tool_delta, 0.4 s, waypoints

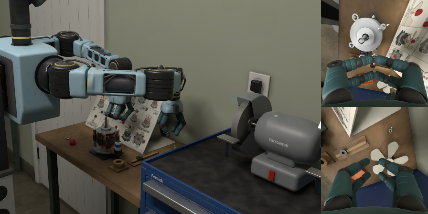R 60 584 1433, 0 100 0, 95 0 33, 18, tips 19 -17 131, 19 17 131, -19 17 131, -19 -17 131. L -141 562 1463, -1 100 0, 51 0 86, 2, tips 19 9 109, 19 -9 109, -19 -6 108, -19 6 108. Base. Camera 705, 1 32 95, 100 -3 0

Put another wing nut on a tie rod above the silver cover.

R501500500500500500501t500500500i500500499m500500500r500500500 L489500529499499507498t500497498i500505497m500502498r500498498 B500500500
